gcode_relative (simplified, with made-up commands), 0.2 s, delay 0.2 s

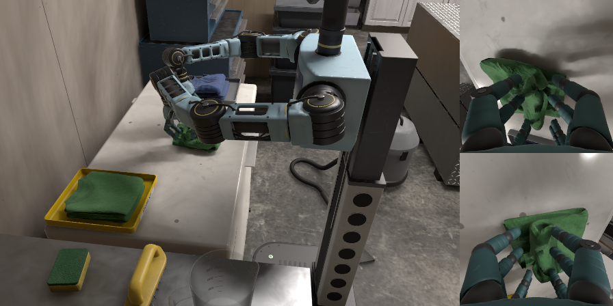R 496 -195 61, -22 16 -96, -98 0 22, 45, tips 19 -31 131, 19 29 131, -19 30 131, -19 -30 131. L 484 -81 60, -21 -16 -96, 98 1 -22, 45, tips 18 31 131, 19 -30 131, -19 -27 131, -19 28 131. Base. Camera 193 983 764, 10 -80 -59, -99 -13 1

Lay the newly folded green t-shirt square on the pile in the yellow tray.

T1 G91 G1 X2.8 Y0.1 Z-0.2 A-0.4 B-2.0 C0.0 S42.8
T2 G91 G1 X3.8 Y0.3 Z0.3 A0.4 B-1.9 C0.0 S42.4
